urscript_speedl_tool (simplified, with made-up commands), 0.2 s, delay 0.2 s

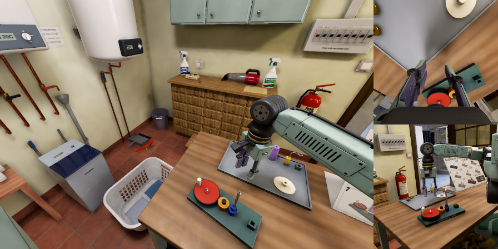R 217 425 333, 0 100 0, 28 0 -96, 43. Base. Camera 1354, 0 57 82, 100 0 0

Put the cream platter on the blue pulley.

speedl(in_tool([0.221, 0.087, -0.017, 0.00, -0.02, -0.02]), a=5)
rq_move(177)
set_base([0.000, 0.000, 0.00])
